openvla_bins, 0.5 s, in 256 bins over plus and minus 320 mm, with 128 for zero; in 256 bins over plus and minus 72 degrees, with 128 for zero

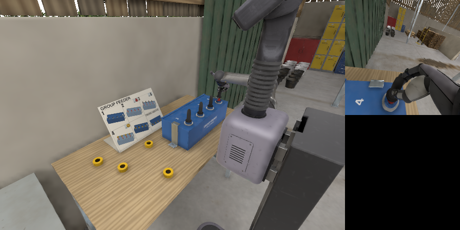R 356 -181 1234, -16 52 84, 94 -17 28, 18, tips 12 21 105, 20 51 106, 5 52 105, -8 34 53. Base. Camera 713, 0 -86 -50

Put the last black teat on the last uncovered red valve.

128 131 129 129 128 128 9 128 128 128 128 128 128 128 128 128 128 128 128 128 128 128
